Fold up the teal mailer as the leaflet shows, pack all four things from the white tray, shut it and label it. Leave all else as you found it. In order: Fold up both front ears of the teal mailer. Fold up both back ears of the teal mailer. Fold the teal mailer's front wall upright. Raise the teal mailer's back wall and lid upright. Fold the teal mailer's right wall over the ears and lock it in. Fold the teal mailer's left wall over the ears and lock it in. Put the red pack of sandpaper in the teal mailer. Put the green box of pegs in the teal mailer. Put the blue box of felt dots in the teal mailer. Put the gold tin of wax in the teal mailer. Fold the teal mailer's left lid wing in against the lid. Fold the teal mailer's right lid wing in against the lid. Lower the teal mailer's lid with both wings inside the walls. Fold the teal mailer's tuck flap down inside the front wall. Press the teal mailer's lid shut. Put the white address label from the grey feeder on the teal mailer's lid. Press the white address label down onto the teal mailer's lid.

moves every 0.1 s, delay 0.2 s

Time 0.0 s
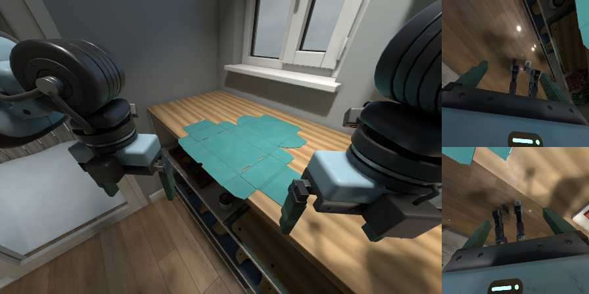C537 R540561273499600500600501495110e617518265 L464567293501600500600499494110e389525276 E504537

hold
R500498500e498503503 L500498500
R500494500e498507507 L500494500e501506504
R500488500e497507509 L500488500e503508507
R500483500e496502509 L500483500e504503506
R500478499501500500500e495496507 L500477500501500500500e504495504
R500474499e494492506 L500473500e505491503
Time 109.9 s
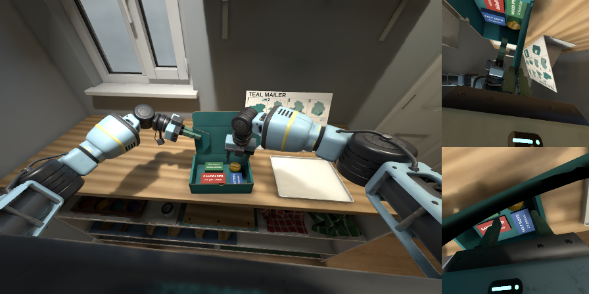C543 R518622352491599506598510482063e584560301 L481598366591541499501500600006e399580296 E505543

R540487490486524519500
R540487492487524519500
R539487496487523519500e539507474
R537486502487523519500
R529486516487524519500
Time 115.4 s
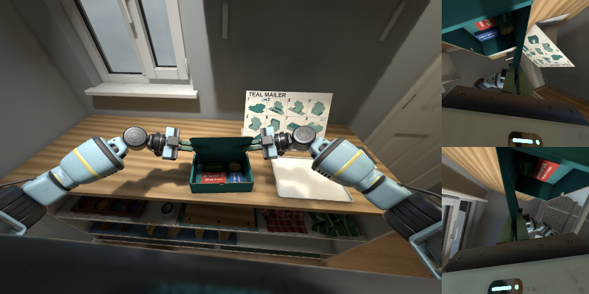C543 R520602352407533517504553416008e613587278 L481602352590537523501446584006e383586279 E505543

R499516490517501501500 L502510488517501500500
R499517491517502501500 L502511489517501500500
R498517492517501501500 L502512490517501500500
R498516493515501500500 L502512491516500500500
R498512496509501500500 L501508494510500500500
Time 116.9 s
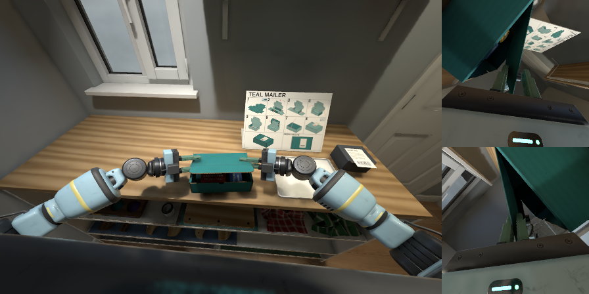C543 R520612344407519530502587451008e615601264 L482612343590524537502413550030e380595266 E505543

hold
hold
hold
L501499502
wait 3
L480500500500500500510
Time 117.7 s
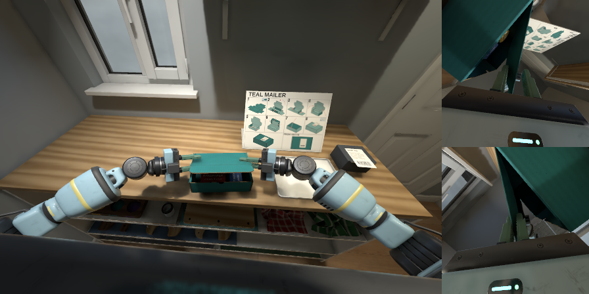C543 R520612344407519531502587451008e615601264 L482611344590524537502414550030e380595266 E505543

L459500499
L450501498
L455501499e484491479
R501502500499500501500 L472500500
hold
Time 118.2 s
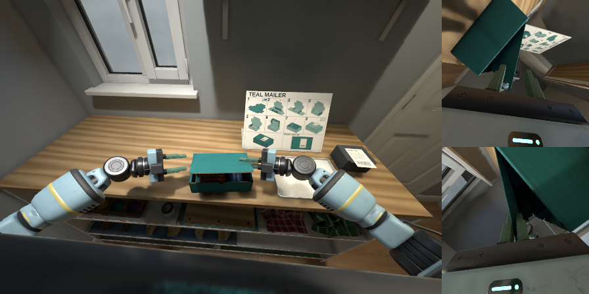C543 R520612344407520531502587451008e615601264 L465612343590524537502414550040e375594258 E505543

hold
hold
hold
L504485490502506513460
L507471479503512525500
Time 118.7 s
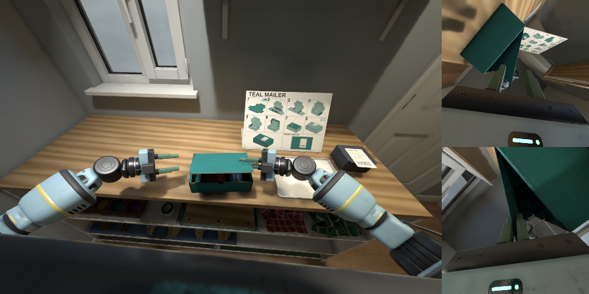C543 R520612344407519531502587451008e615601264 L461611342590524537502414550040e373592255 E505543

L506465476503513530500
L508468476503513531500
L518474480503513531500
L529482486503512531500
L537492494503512531500
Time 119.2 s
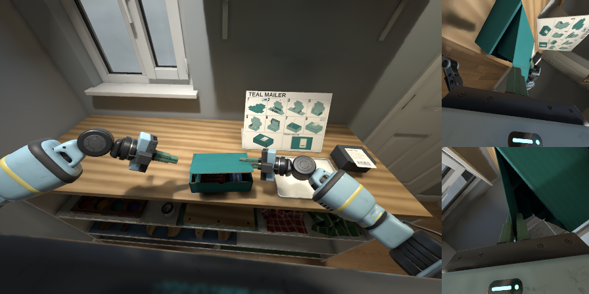C543 R520612344407519530502587451008e615601264 L465596332575562522551424540000e368574264 E505543

L541498498503513531500
L544502499503513531500
L543502500504513531500
L543502499504513531500e579471544
L544502499503512529500e577462533
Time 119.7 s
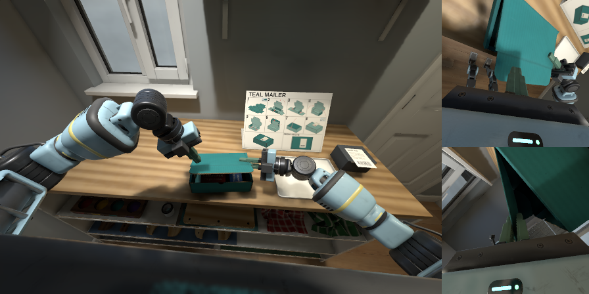C543 R520612344407519530502587451008e615601264 L486594329533594513592465520000e395570296 E505543

L547503499502508519500e570469520
L546505498501504509500e556486509
L529512490
L511520484
L501527486
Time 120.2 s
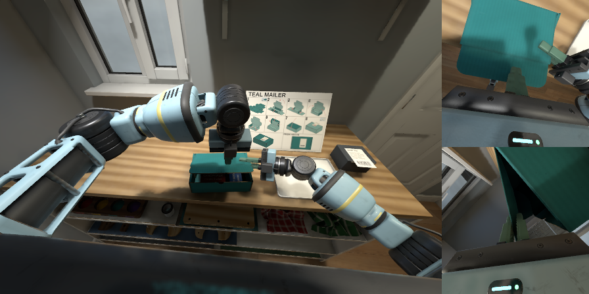C543 R519612344407519530502587451008e615601264 L510596328498599514600501505000e433555312 E505543

L500531492
L500530499
L500527505
L499521509
L498518511
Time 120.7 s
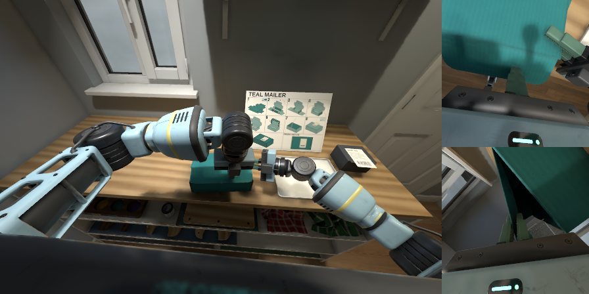C543 R520613344407520531502587451008e615601264 L511609324499599514600500504000e435563312 E505543

L498514512
L499511512
L499509512
R499500497499499501500 L499506512
R499505495503499501500 L499506507
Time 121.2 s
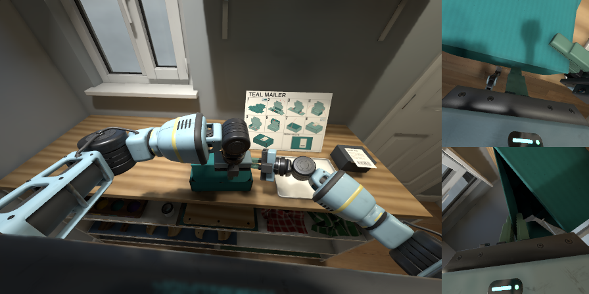C543 R520613345407519532502587451008e615601264 L511616329499599514600500504000e435567311 E505543

R499509493508498501500 L499509502
R499512493510498501500 L500510499
R499511493510499501500 L500506498
R499508495506499501500 L500494492e498495501
L499481488e497489503
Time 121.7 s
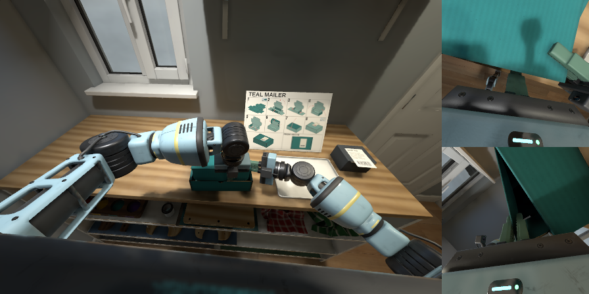C543 R520616343407514534501593463007e613605261 L511620330499599514600500504000e435569311 E505543

L495470492e494485503
L489467502
L485477519
L484494531
L485509525
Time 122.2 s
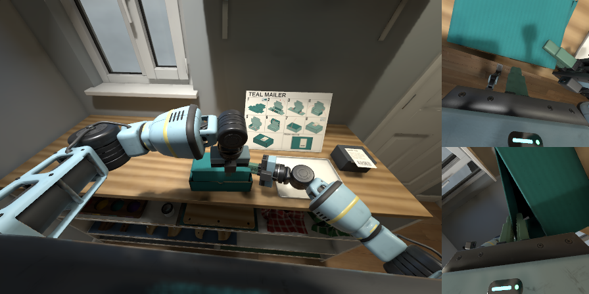C543 R520617342407513534501594467007e612608259 L508607328499599515600500504000e432563311 E505543

L488517512
L493514503
hold
L500500500
hold
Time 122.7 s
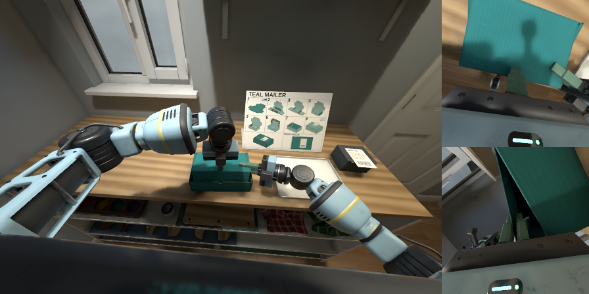C543 R520617342407513534501594467007e612608258 L502612336499599514600500505000e427564310 E505543

R500502499499499501518
hold
hold
R499499500500500500500
hold
hold
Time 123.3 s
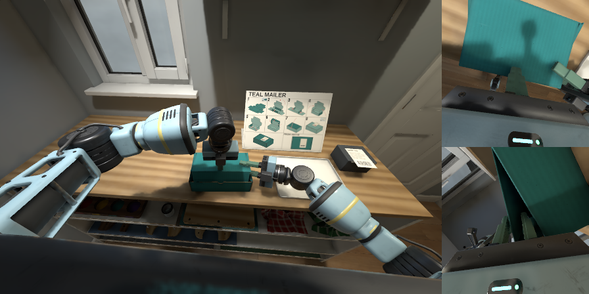C543 R520617342406512533500594466026e612608258 L501612336499599514600500505000e427564310 E505543

hold
R520499501
R541498502
R551498502e520490487
R547498501 L500504499
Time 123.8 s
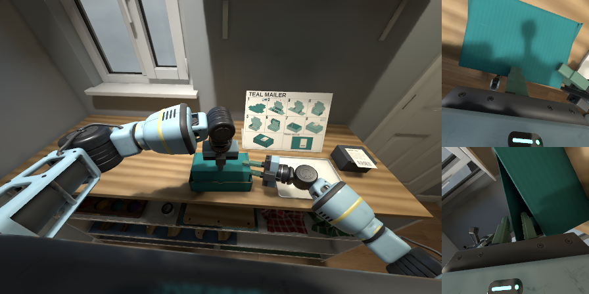C543 R526617342407513533501594466025e613608257 L502612336500599514600500505000e427564310 E505543

R529498501 L500518495
L500531491
L500529493
L500518498
L500513500e500503499
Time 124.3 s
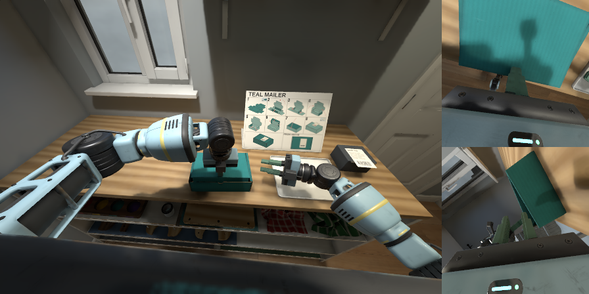C543 R541616343407513533501594466025e620604253 L502620334499599514600500505000e426568310 E505543

L500512500
L500507500
L500503500
hold
hold
R515486497500502500500 L497486502499500500500
